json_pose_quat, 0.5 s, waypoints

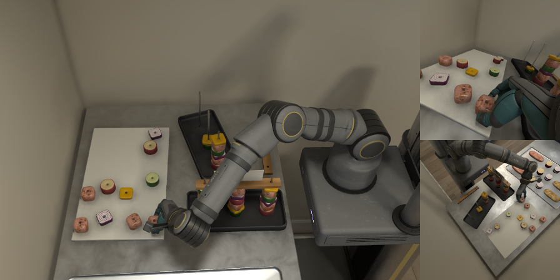R 594 143 29, 50 -4 -87, -9 -100 0, 20, tips 13 17 104, 13 61 105, 5 36 62. Base. Camera 486 774 1055, -3 -66 -75, -100 3 1
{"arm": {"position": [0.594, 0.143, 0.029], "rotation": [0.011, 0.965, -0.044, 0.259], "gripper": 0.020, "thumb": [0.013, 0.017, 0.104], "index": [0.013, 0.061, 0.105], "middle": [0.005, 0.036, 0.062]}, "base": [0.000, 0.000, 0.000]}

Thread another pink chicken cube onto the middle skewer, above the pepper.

{"arm": {"position": [0.587, 0.136, 0.095], "rotation": [0.010, 0.965, -0.040, 0.259], "gripper": 0.002, "thumb": [0.014, 0.032, 0.101], "index": [0.015, 0.046, 0.102], "middle": [0.005, 0.036, 0.057]}}
